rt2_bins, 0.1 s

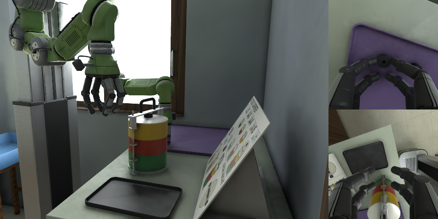R 441 -303 250, -1 0 -100, -99 13 1, 32, tips 19 -24 147, 18 24 147, -18 24 146, -18 -24 146. L 431 149 20, 0 0 -100, -40 91 0, 23, tips 18 20 146, 18 -19 146, -18 -13 144, -18 12 143. Base. Camera 878 -874 384, -40 90 -19, 91 40 1

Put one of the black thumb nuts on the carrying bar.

0 128 128 128 128 128 128 190 128 128 128 128 128 128 128 128 128 128 128 128 128 128 136 128 128 128 240 128 125 127 128 129 128 128 130 129 128 127 128 128 128 128
